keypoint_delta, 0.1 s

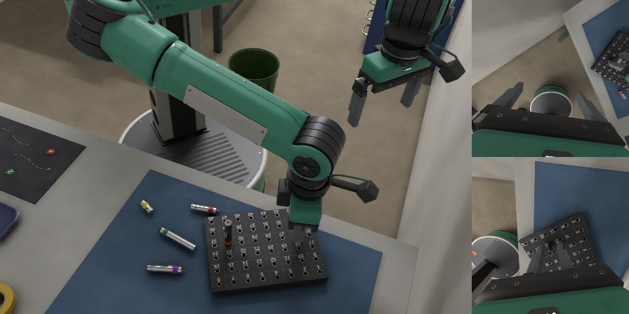R 121 681 437, 0 100 0, -13 0 -99, 28. L 271 550 605, 0 100 0, -90 0 -44, 110. Camera 729, 1 75 66, 100 -1 0

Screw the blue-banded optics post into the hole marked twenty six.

R499471500487500501512500501 L500500500
